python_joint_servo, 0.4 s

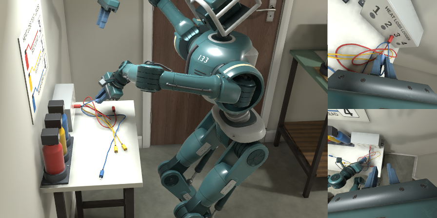R joints 145 67 -109 103 -73 96 -154, 432 -341 360, 38 7 -92, 17 -98 0, 27. L joints 102 -7 -111 89 -120 53 -50, 475 -179 90, 53 -35 -77, 13 -86 49, 12. Torso joints 330. Base. Camera 645 1280 966, -25 -81 -53, -96 28 3
right.servo_j([2.522, 1.175, -1.901, 1.800, -1.269, 1.671, -2.690])
right.gripper.move(0.027)
left.servo_j([1.776, -0.117, -1.946, 1.558, -2.090, 0.920, -0.880])
left.gripper.move(0.012)
torso.move(0.330)
base.move(0.000, 0.000, 0.000)

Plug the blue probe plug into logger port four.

left.servo_j([1.663, -0.192, -1.940, 1.290, -1.975, 0.630, -1.264])
left.gripper.move(0.000)
